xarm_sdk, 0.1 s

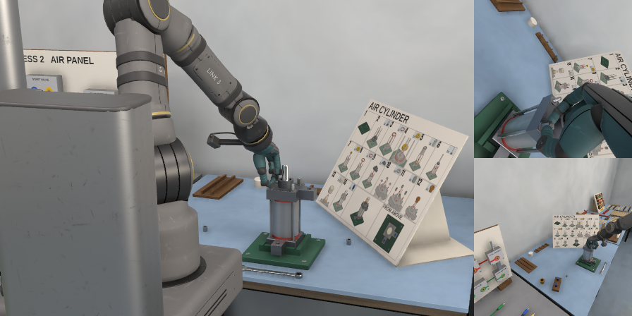R 481 -56 953, -2 -17 -98, 99 -12 0, 2, tips 16 28 92, 15 47 94, 5 38 53. Base. Camera -850 -480 1414, 90 34 -27, 35 -94 -2
arm.set_servo_cartesian([481.4, -55.7, 953.4, -179.9, 10.1, 82.9])
arm.set_gripper_position(17)
arm.move_thumb(15.8, 28.1, 91.7)
arm.move_index(15.2, 46.8, 94.0)
arm.move_middle(5.4, 37.8, 52.7)
base.move(0.0, 0.0, 0.0)

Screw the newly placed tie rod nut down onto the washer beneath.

arm.set_servo_cartesian([482.3, -56.2, 957.4, -179.7, 9.9, 94.2])
arm.set_gripper_position(40)
arm.move_thumb(15.8, 26.6, 91.1)
arm.move_index(15.2, 49.4, 93.4)
arm.move_middle(5.4, 37.9, 52.6)
base.move(0.1, 0.0, 0.0)
